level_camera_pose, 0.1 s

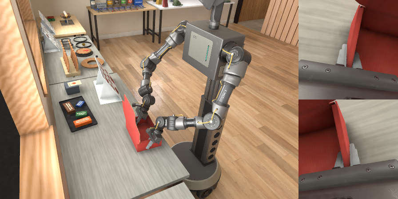R -74 1098 1267, -45 87 -18, -36 0 93, 9. L 16 1095 1028, -46 87 -18, -37 0 93, 9. Base. Camera 1125, 1 57 82, 100 -3 0
R481775567455587482464500593009 L504774507454587482463500593009 B500500500

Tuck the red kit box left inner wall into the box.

R481778567452586482465499593000 L503779507453586482464500593007
